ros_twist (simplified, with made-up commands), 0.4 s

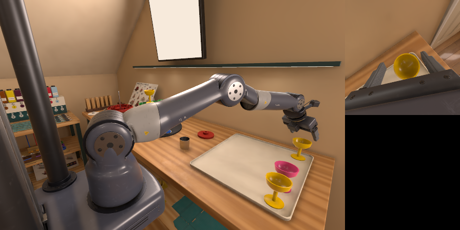R 831 -307 130, 61 -23 -76, -35 -94 0, 87. Base. Camera -67 -383 445, 64 70 -30, 73 -68 -2

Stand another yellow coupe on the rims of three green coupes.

twist: {linear: {x: 0.000, y: 0.005, z: 0.000}, angular: {x: 0.00, y: 0.00, z: 0.00}}
gripper: {position: 0.087}
cmd_vel: {linear: {x: 0.000, y: 0.000}, angular: {z: 0.000}}
